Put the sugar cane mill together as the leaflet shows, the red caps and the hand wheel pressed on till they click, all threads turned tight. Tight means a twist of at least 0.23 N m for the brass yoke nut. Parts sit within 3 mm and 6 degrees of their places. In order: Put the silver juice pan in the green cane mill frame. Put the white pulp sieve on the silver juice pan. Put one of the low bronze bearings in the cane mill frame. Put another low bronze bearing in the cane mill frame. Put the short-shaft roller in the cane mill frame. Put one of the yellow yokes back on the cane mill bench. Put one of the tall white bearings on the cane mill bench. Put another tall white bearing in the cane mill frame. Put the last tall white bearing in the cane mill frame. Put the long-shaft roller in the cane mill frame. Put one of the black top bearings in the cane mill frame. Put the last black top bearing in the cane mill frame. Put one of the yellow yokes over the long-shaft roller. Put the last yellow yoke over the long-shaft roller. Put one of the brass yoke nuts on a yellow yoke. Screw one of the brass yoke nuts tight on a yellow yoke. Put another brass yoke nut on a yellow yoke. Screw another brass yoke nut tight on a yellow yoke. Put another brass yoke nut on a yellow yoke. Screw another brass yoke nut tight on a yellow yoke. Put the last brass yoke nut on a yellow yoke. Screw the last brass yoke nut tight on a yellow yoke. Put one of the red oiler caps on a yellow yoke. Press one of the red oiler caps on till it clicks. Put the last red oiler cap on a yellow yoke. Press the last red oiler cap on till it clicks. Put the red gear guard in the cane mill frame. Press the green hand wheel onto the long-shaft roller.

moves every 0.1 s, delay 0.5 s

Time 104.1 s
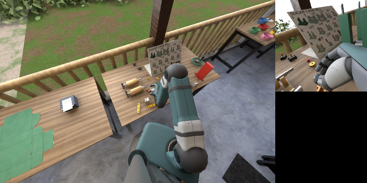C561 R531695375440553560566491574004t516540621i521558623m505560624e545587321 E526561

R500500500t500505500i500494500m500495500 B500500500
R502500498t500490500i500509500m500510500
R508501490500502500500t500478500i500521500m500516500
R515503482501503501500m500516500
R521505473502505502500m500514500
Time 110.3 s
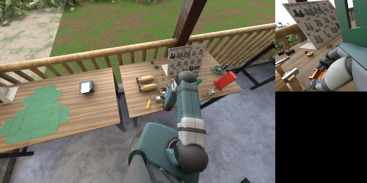C561 R562711375455548575583491556026t515525625i521567626m504567625e564603324 E526561

R501493500i499487496
R501482500m500494498
R503471501500501500500t501513497i499492498
R507461501
R512455501500502500500t501514496i499491497m501492497
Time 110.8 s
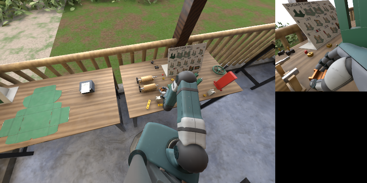C561 R562711375455548575583491556024t515526624i522565625m504565625e564603324 E526561

R516450502500503500500t502516495i500490497m501492497
R519448502500504500500t502517495i500489497m501491497
R519448501500504500500
R520448501500504500500t501517495
R521449501501504500500
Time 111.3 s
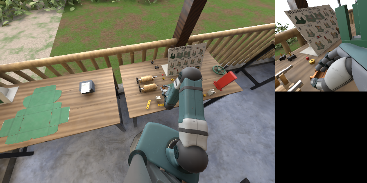C561 R564700375456548575583491555021t515529624i521563625m503567625e565591322 E526561

R526452501501505500500
R533458500500507500500
R540471498500508500500
R545489497500509500500
R543502497500509500500
